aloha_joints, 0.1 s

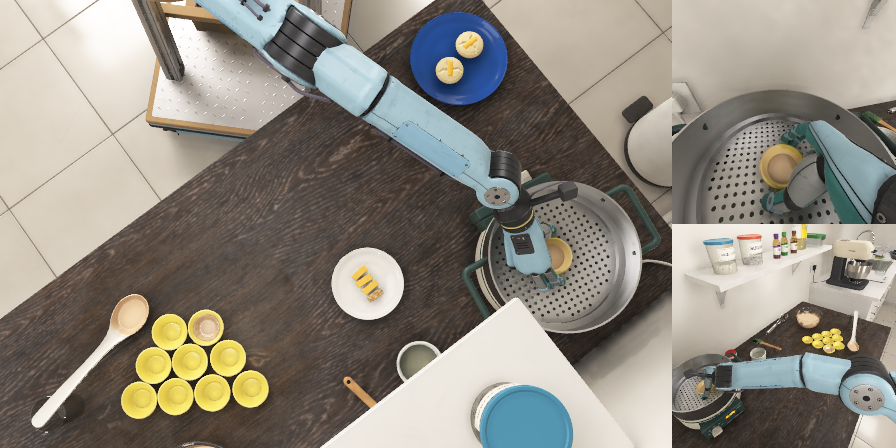R joints -54 70 20 43 121 -28 -82, 697 762 114, -9 54 -83, 98 18 1, 78, tips 15 1 124, 24 96 126, 6 93 125, -10 41 64, -22 40 57. Torso joints 592. Camera 859 407 1434, -12 -4 -99, -14 99 -2
[-0.941, 1.228, 0.357, 0.755, 2.104, -0.485, -1.434, 0.81, 0.015, 0.001, 0.124, 0.024, 0.096, 0.126, 0.006, 0.093, 0.125, -0.010, 0.041, 0.064, -0.022, 0.040, 0.057, 0.592]

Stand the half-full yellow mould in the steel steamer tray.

[-0.933, 1.206, 0.382, 0.753, 2.114, -0.511, -1.463, 0.95, 0.015, -0.007, 0.124, 0.024, 0.101, 0.126, 0.006, 0.100, 0.125, -0.010, 0.041, 0.065, -0.021, 0.040, 0.058, 0.592]
